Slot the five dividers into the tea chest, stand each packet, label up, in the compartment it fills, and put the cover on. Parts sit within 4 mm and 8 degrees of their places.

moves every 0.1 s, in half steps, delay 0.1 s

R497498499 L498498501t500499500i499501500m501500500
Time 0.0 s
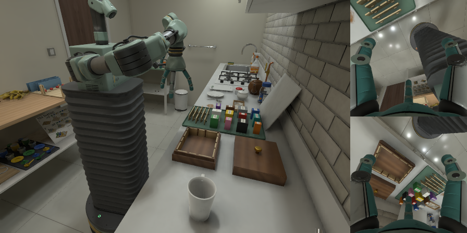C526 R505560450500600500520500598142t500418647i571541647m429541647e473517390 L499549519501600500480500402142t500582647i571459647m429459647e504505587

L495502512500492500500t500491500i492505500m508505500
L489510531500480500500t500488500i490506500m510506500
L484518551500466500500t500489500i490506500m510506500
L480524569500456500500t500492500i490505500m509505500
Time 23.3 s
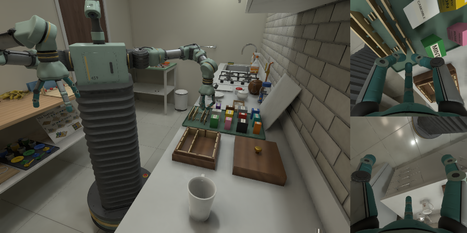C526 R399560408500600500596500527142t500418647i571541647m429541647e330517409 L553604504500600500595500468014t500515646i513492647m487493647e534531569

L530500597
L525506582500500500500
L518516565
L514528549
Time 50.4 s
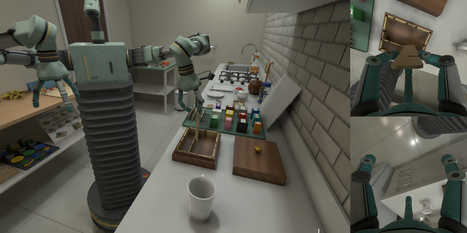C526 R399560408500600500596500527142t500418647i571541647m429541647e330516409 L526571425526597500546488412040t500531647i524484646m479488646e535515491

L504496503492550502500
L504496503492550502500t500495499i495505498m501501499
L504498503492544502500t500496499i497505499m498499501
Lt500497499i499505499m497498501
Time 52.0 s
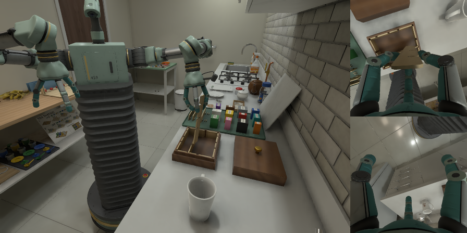C526 R399560408500600500596500527142t500418647i571541647m429541647e330516409 L529571424513595473483475405038t500530647i523483646m480489645e542522508

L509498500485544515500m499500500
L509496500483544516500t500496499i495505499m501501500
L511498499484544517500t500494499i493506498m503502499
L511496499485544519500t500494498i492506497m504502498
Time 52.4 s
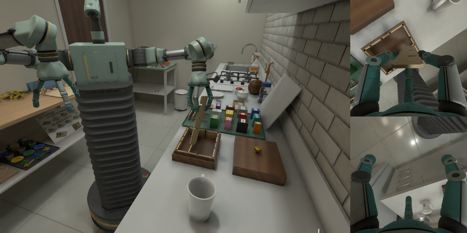C526 R399560408500600500596500527142t500418647i571541647m429541647e330516409 L530571424500594465465467412040t500530647i524484646m479488646e543524513

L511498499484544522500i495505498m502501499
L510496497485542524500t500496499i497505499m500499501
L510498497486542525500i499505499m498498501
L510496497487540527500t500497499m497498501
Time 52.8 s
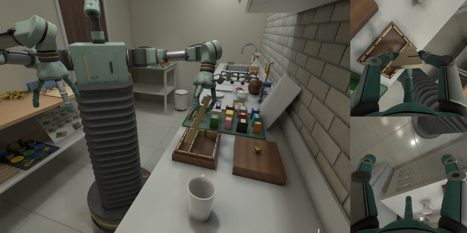C526 R399560408500600500596500527142t500418647i571541647m429541647e330516409 L532572423481590461450456425036t500530647i522483646m482490645e544528517

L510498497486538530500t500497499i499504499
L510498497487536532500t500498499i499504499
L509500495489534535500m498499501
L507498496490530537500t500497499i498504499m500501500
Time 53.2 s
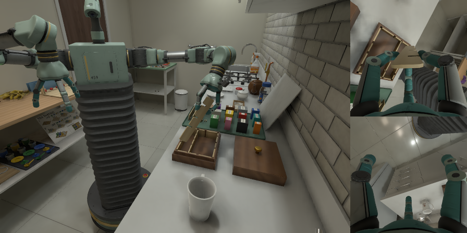C526 R399560408500600500596500527142t500418647i571541647m429541647e330516409 L533572422459583461444444439040t500530647i524483647m479488646e544530515

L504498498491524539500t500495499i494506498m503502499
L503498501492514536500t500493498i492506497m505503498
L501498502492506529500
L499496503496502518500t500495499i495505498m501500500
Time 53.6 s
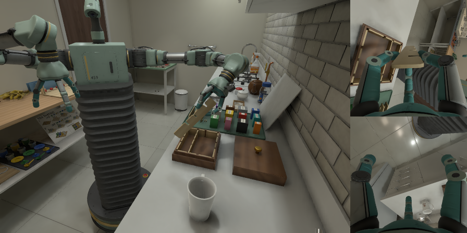C526 R399560408500600500596500527142t500418647i571541647m429541647e330516409 L534572422438570465449430450038t500530647i523484646m481489645e543532508

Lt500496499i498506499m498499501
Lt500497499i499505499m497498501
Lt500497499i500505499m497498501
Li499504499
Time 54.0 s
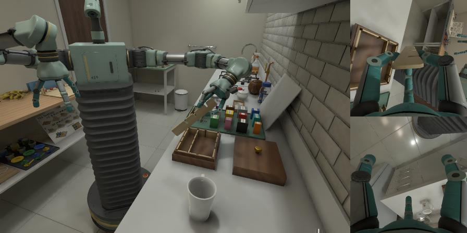C526 R399560408500600500596500527142t500418647i571541647m429541647e330516409 L534571422432565465454426452037t500530647i523483646m481489645e543534507

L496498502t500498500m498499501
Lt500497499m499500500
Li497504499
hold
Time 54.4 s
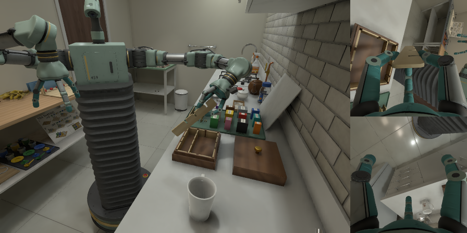C526 R399560408500600500596500527142t500418647i571541647m429541647e330516409 L534572422432565465454426452040t500531647i524484646m479488646e543534507

hold
L495496503t500496499i495505498m502501499
Lt500495499i494506498m503502499
L495498503i493506497
Li495505498
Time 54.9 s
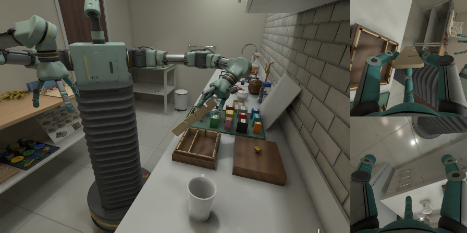C526 R399560408500600500596500527142t500418647i571541647m429541647e330516409 L534572422432565465454426452038t500530647i523484646m480489645e543534507

Li497505499m500500501
Lt500496499i498504500m498499501
Lt500497499i499504500m498498501
R504500503501496497500t500507500i494496500m506496500 Li499504499m497498500
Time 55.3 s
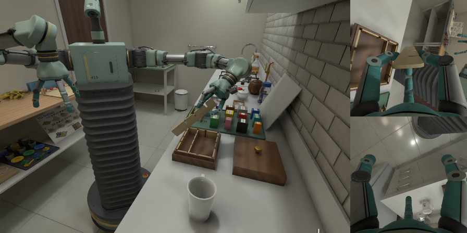C526 R399560408500600500596500527142t500418647i571541647m429541647e330516409 L534572422432565465454426452038t500530647i523483647m481489645e543534507

R518504504502490490500t500512500i490494500m510494500 Lt500498499i499504499
R534510505501482484500t500511500i490494500m510494500 Lm498499500
R547514504502478478500t500509499i491495499m509495499 Lm499499501
R553516506500474475500t500506500i491495500m509495500 L496496502t500496499i495505498m502501500
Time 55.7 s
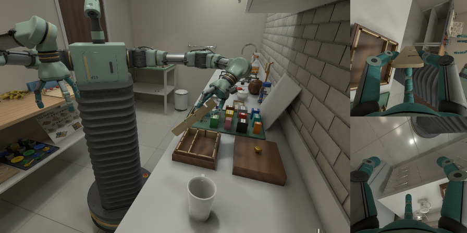C526 R401561408503600501595496531126t500429647i562535647m438535647e331518409 L534572422432565465454426452040t500531647i524484647m478487645e543534507

R555516505500474475500t500505500i490495500m510495500 Lt500493498i492507496m505503498
R555518505498474474500t500506500i490494500m510494500 Li492507497
R555518505498474474500t500507500i490494500m510494500 Lt500494499i495506498m503502499
R556518507498474474500t500508500i490494500m510494500 Lt500495499i497506499m500500501
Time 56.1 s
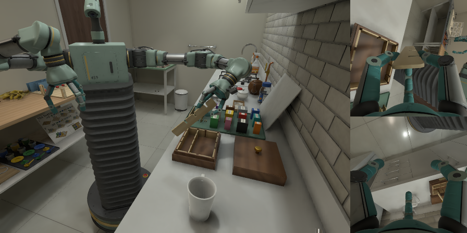C526 R411563409516599502589485544105t500436647i551529647m449529647e333524407 L534572422432565465454426452037t500530647i522484646m482489644e543534507

R556516507497474472500t500508500i490494500m510494500 Lt500496499i498505499m498499501
R555516505495474473500t500508500i490494500m510494500 Lt500497499i499505499m497498501
R555516505495474473500t500508500i490494500m510494500 Li499504499
R555518505493474474500t500509500i489494500m511494500 Lt500498499m497499501
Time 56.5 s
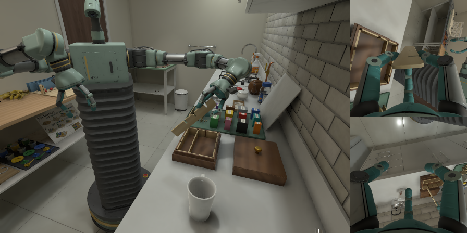C526 R420566409529596504579474556081t500446647i539523647m461523647e336531406 L534572422432565465454426452038t500530647i523483646m481489645e543534507

R555518505492474472500t500511500i489494500m511494500 Li499503500m498499501
R555518505492476472500t500512500i489494500m511494500
R556518507492476472500t500512500i489494500m511494500
R556516507491476473500t500512500i490494500m510494500 Li497504499
